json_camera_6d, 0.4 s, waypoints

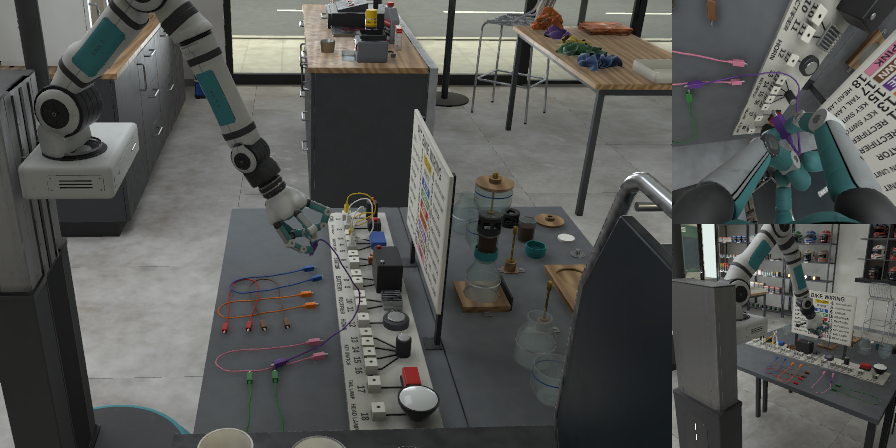R -55 50 1677, 54 81 23, 75 -34 -56, 38, tips 0 28 100, 12 -2 143, 16 21 108, -16 21 108, -12 -2 143. Base. Camera 1022, 2 -90 -44
{"arm": {"position": [-0.055, 0.050, 1.677], "rotation": [0.380, -0.473, 0.795, 0.753, -0.341, -0.563], "gripper": 0.038, "thumb": [0.000, 0.028, 0.100], "index": [0.012, -0.002, 0.143], "middle": [0.016, 0.021, 0.108], "ring": [-0.016, 0.021, 0.108], "little": [-0.012, -0.002, 0.143]}, "base": [0.000, 0.000, 0.000]}

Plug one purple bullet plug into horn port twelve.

{"arm": {"position": [0.018, 0.121, 1.730], "rotation": [0.257, -0.449, 0.856, 0.618, -0.604, -0.502], "gripper": 0.038, "thumb": [0.000, 0.028, 0.100], "index": [0.001, -0.002, 0.136], "middle": [0.016, 0.022, 0.109], "ring": [-0.016, 0.022, 0.109], "little": [0.000, -0.001, 0.136]}, "base": [0.000, 0.000, 0.000]}
